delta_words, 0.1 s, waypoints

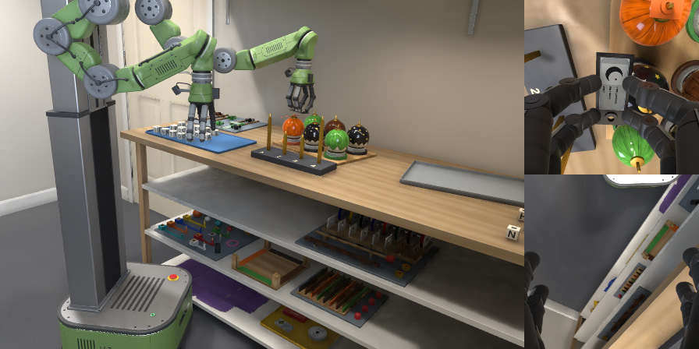R -172 318 1298, 0 100 0, 11 0 99, 126, tips 18 -74 147, 18 74 147, -18 74 147, -18 -74 147. L 158 299 1661, -1 100 0, 77 0 64, 18, tips 18 17 146, 18 -17 146, -18 -18 146, -18 18 147. Base. Camera 478, 1 33 94, 100 -4 0

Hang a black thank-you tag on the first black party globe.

R right 0 tipaway 0 L right 25 up 6 near 31 cw 1 tipright 1 close 15t500493498i500512496m500514495r500485495 B500500500
